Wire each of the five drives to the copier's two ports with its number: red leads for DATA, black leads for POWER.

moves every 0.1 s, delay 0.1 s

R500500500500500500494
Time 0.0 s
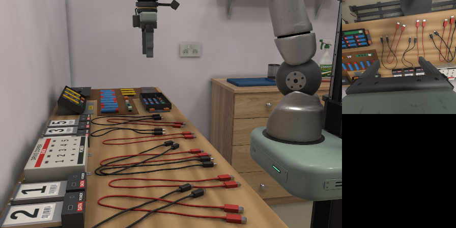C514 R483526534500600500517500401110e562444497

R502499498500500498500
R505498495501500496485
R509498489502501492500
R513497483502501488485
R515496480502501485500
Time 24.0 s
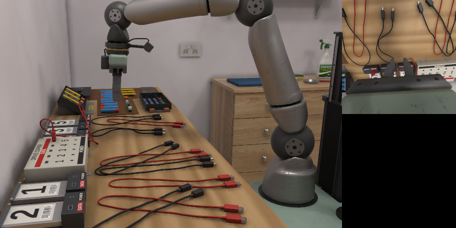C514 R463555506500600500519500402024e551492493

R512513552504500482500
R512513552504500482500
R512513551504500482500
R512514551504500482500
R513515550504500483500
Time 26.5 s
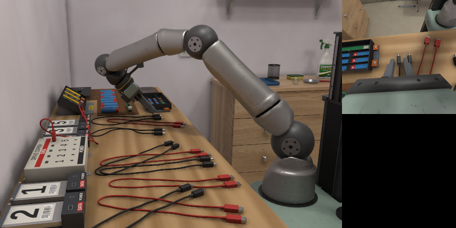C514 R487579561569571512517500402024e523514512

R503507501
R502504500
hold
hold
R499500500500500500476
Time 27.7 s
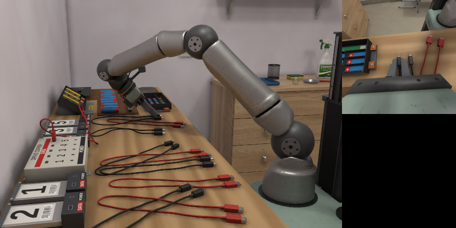C514 R488581561569571512517500402011e523514512

R492480496498500512500
R486479492497500515500
R482479490497500517500
R479482488497500518500
R478485487497500518500
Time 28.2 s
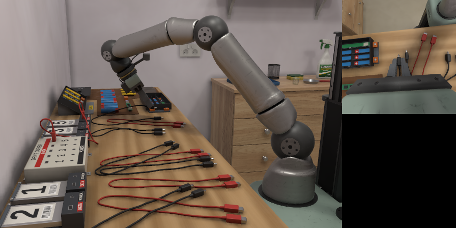C514 R481570558548587509518500402011e533505510

R477486487497500517500
R477487487496500518500
R476489487496500518500
R476490488497500518500
R475491488497499518500
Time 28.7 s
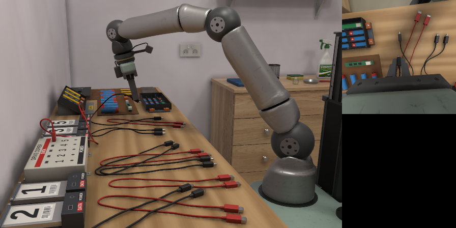C514 R468563550517599503518500402011e540500508

R475492489497499518500
R474495490496500518500
R473497490496500518500
R473498491497500518500
R471499491497500518500
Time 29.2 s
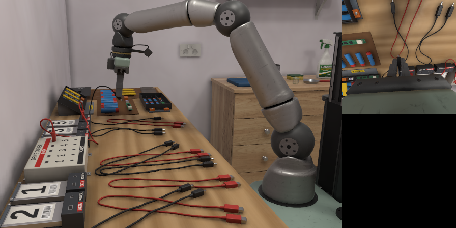C514 R454560545483598497518500402011e545496507

R471500492496500518500
R472502493496499518500
R472503493497499518500
R472505493497500518500
R474508493496500517500
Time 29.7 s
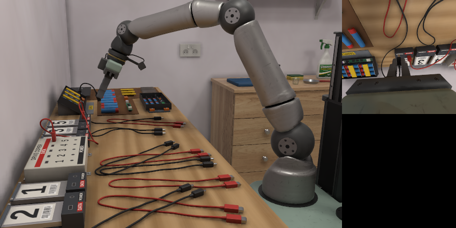C514 R438561540451587490519500402011e548496508

R480513495497500515500
R486516497497500513500
R491513498498500510500
R495510499499500506500
R498506499499500503500
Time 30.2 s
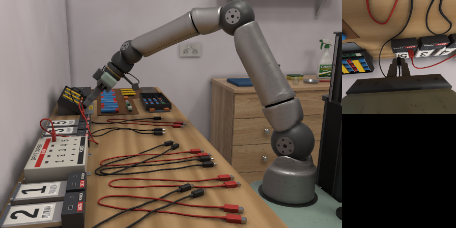C514 R429567539433573487519500402011e548497513

hold
R500501500
hold
hold
hold
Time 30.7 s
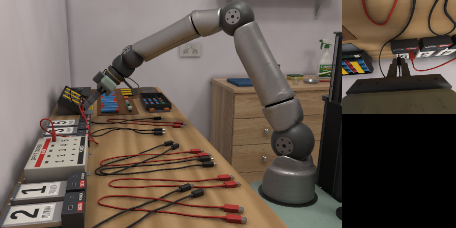C514 R429569538431571486519499402011e548497514

R500501500
R500503500501500500500
R500506499
R500507499
R500509500
R500512501
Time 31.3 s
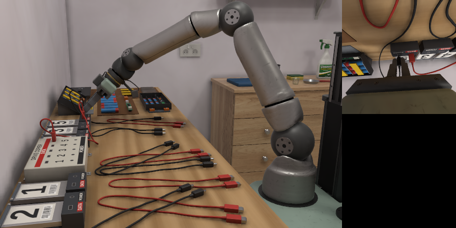C514 R429572538430571487519501402011e548498514

R500515500500500498500
R499517500
R499515500
hold
R499510500
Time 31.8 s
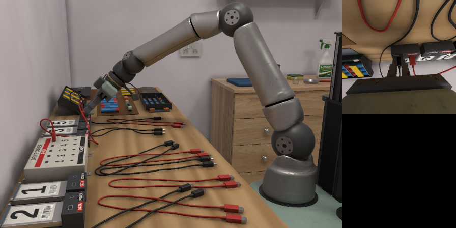C514 R429573538430570487519501402011e548498515

R500505500500499498500
R500501500500499499500
R500498500
hold
hold
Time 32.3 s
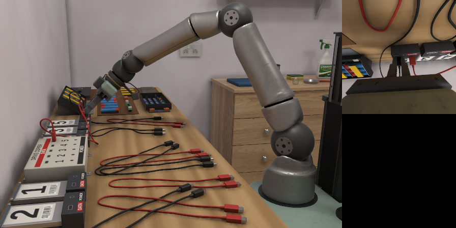C514 R429573538431571486520500402011e548498515

R500498500500500501513
hold
hold
hold
R502499500500500498500
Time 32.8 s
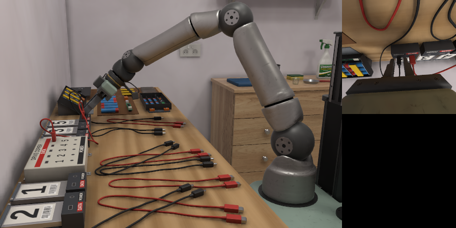C514 R429572538430570486520500402024e548498515

R505496500501500495500
R509491501502500491500
R515486503503500487500
R519484504503501484500
R520484505503501482500
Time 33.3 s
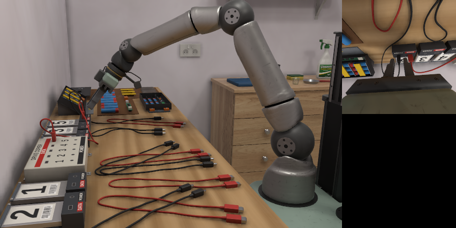C514 R435567539445583489519500402024e547496509

R521487505504500481500
R523490505504500482500
R524491505503500482500
R524492506503500482500
R524495506504501482500
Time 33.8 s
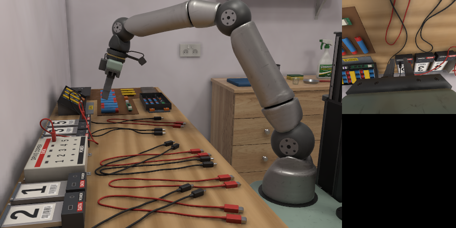C514 R447561542473596495519500402024e545497507

R525498506504501482500
R525500506503500482500
R524502507503500482500
R524504507503500482500
R524506508503500482500
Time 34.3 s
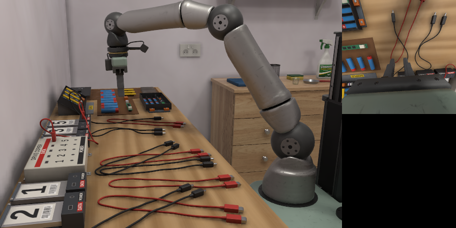C514 R460560545507600502518500402024e539500506

R524508508503500482500
R523510507503500482500
R522511507503500482500
R521513506504500482500
R520515506504501482500
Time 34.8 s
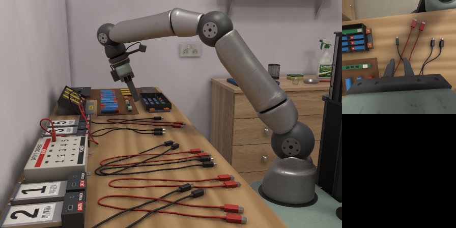C514 R474566550543590508518500402024e531505507

R518516505503501483500
R515515504502500486500
R511510502502500490500
R506506501501500494500
R502504501500500497500
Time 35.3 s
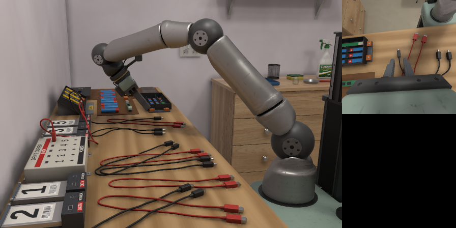C514 R481572552562578511517500401024e526509507

hold
hold
hold
R506504501501500498500
R512508502501500495500
R514511502501499494500e502499503
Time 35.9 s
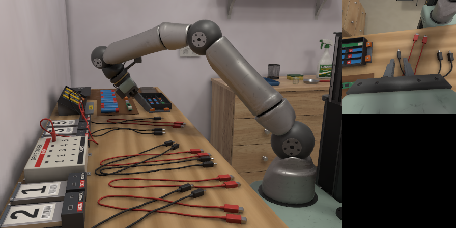C514 R484574552565575511517500401024e525510507

R514512502501499495500e502499503
R512512502501500497500
R507512501
R504508501
R502505501
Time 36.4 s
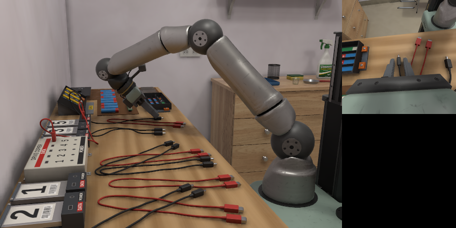C514 R489581553569571513518500402024e526510508

hold
R500501500
R500500500500500500476
hold
hold
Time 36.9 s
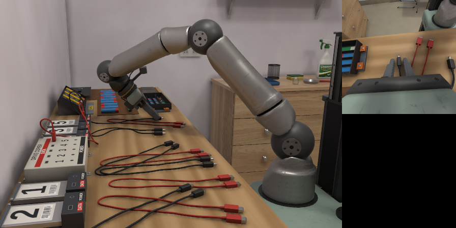C514 R490581553569571513518500402011e526510508

hold
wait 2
R499492500500500502500
R497483497499500505500
R494479485498500511500
R491479472497500515500
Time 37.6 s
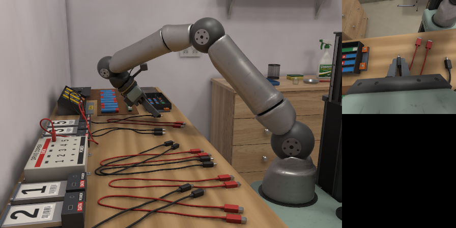C514 R489577552565575512518500402011e530506507

R490483463497500517500
R489488459496500518500
R488489456496500518500
R488489456496500518500
R489490456496500518500
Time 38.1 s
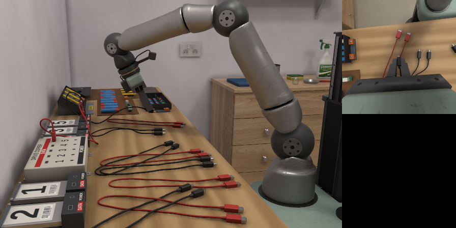C514 R483569530537593507518500402011e546494497

R489490457496500518500
R487490458497500518500
R486490458497500518500
R485491458496500518500
R484491459496499518500
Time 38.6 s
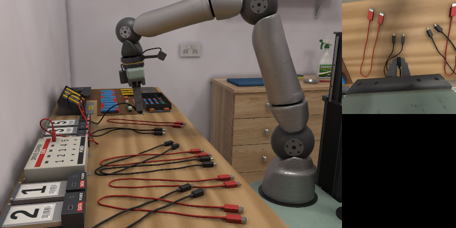C514 R476563507504600501518501402011e562488490

R482492461496499518500
R480493463496500518500
R477494464496500518500
R474495466497500518500
R470497469497500518500
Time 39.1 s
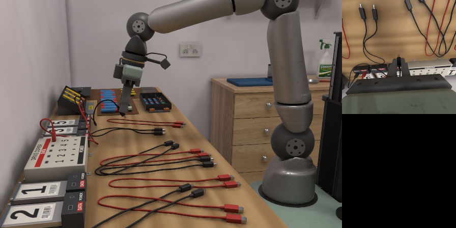C514 R464559486470595494518500402011e571486486

R466499471496499518500
R464501473496499518500
R464503475496500518500
R470509482497500516500
R477515488498500514500
